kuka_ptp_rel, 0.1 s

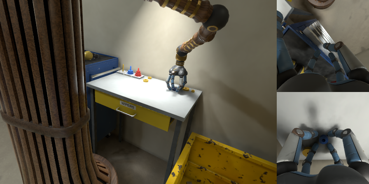R joints 74 77 -120 93 74 -62 -3, 575 -522 879, 0 0 -100, 87 50 0, 53, tips 0 -37 179, 36 0 179, 0 36 178, -36 0 179. L joints 86 78 -115 140 63 -84 51, 398 337 1034, 0 0 -100, -99 14 0, 20, tips 0 14 179, 140 0 161, 0 -26 179, -45 0 179. Torso joints 511. Base. Camera -623 -560 1342, 88 24 -41, 30 -95 8

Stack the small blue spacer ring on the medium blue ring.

R: GRIP(46.8)
R: SET_thumb({thumb_x 0.0, thumb_y 6.3, thumb_z -0.1})
R: SET_index({index_x -4.4, index_y 0.0, index_z -0.1})
R: SET_middle({middle_x 0.0, middle_y -4.4, middle_z -0.1})
R: SET_ring({ring_x 5.4, ring_y 0.0, ring_z -0.1})
